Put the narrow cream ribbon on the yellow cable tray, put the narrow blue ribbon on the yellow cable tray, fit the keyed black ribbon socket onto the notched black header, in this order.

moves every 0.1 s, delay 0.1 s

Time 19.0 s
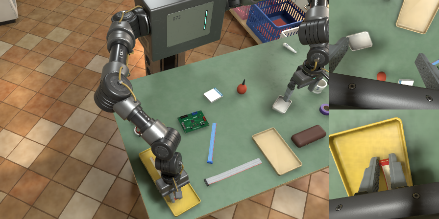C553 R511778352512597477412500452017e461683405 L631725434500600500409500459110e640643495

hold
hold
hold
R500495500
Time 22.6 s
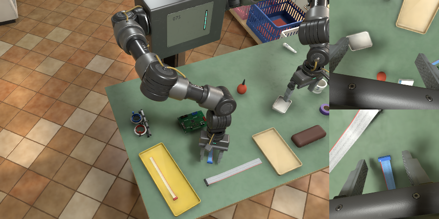C553 R547774390494597475402500521057e497678411 L631725434500600500409500459110e640643495

R500510500
R500505500
hold
hold
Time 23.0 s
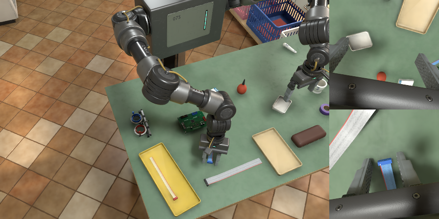C553 R547779390494597475403500522040e498682411 L631725434500600500409500459110e640643495

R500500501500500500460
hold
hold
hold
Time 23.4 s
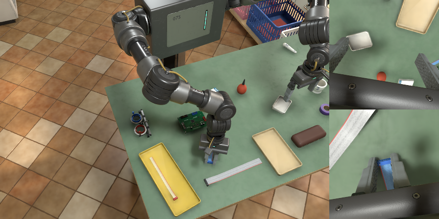C553 R547779390494597475403500522022e498682411 L631725434500600500409500459110e640643495

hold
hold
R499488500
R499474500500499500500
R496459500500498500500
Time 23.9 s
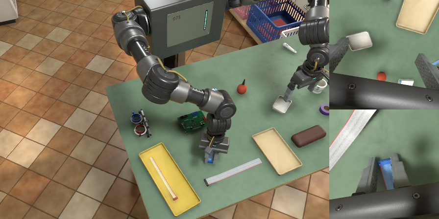C553 R547776390494597475403500522022e498681411 L631725434500600500409500459110e640643495

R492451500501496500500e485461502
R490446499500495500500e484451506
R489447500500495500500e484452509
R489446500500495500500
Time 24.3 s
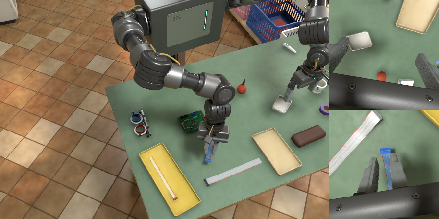C553 R544755390496596474401500516011e493666412 L631725434500600500409500459110e640643495

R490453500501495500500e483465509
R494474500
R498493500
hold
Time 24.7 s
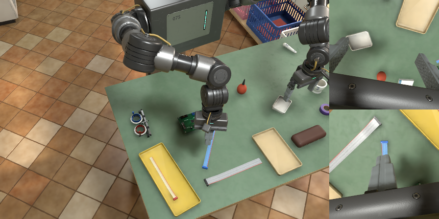C553 R540740390498597474401501511000e486651416 L631725434500600500409500459110e640643495

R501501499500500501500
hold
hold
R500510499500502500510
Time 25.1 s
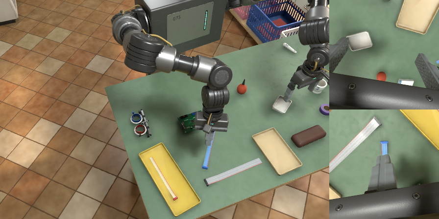C553 R541740390497597474401500511000e487651416 L631725434500600500409500459110e640643495

R500521496500504500529
R501534493500507500500
R501541491500508500540
R501546492500509500533
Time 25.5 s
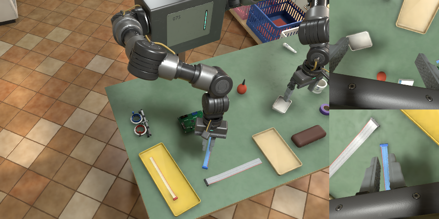C553 R541751388495597475402500518022e489657414 L631725434500600500409500459110e640643495

R501543492499508500529
R500537494499507500500
R500527495500505499500
R500515498500503499500
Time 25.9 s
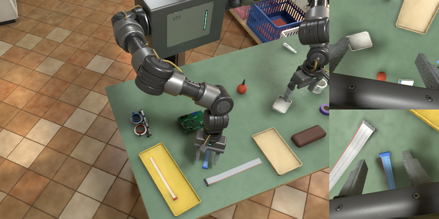C553 R541767385492597475404499529058e494671412 L631725434500600500409500459110e640643495

hold
hold
R500499500
R500500500500500500491
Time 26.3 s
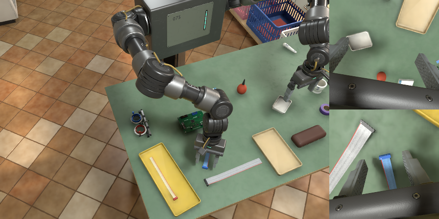C553 R541770385492597476405500531058e494674411 L631725434500600500409500459110e640643495

R500504499
R500510500500500500482e504503501
R500515500e504508500
R500517500499499500500e503512499
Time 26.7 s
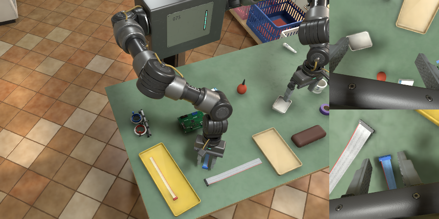C553 R541773384492597476405500531040e495674411 L631725434500600500409500459110e640643495

R500515499e503512499
R500511500500500500500e503507500
R500505500
hold
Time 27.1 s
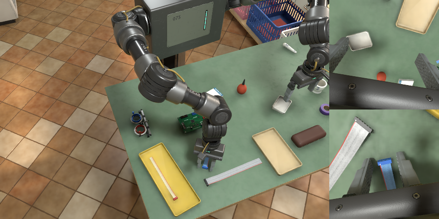C553 R541778384492597475405500530040e496679411 L631725434500600500409500459110e640643495

hold
R500500500500500500460
hold
hold
hold
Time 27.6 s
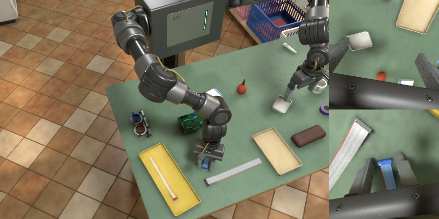C553 R541779384492597475405500530029e496679411 L631725434500600500409500459110e640643495

hold
hold
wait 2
R499488500
R499475500
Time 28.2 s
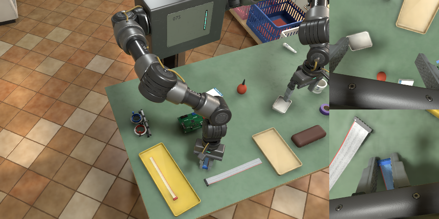C553 R541779384492597475405500530022e496679411 L631725434500600500409500459110e640643495

R497461501500498500500
R493454502500496500500
R491450502500494500500
R489450501500494501500
